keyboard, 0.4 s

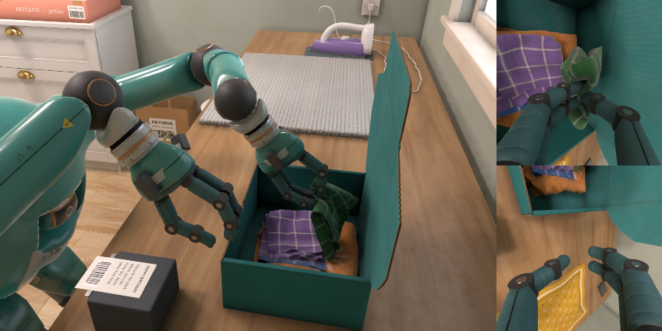R -44 391 462, 62 77 -14, 75 -64 -16, 24, tips 0 -21 145, 12 20 147, -12 20 147. L 123 473 655, 62 77 -12, 76 -63 -15, 0, tips 0 10 145, 12 -2 146, -12 -3 146. Base. Camera 1382, 0 53 85, 100 0 0

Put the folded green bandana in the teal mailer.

L> a13 f11 w2 j2
